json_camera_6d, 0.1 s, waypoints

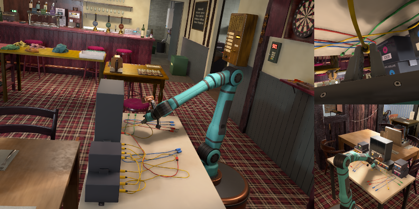R -87 116 1795, -59 40 71, -72 15 -68, 12. Camera 767, 12 -94 -32
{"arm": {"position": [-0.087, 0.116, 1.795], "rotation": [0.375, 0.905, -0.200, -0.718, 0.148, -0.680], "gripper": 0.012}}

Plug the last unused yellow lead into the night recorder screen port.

{"arm": {"position": [-0.125, 0.136, 1.724], "rotation": [0.520, 0.854, 0.008, -0.393, 0.247, -0.886], "gripper": 0.000}}
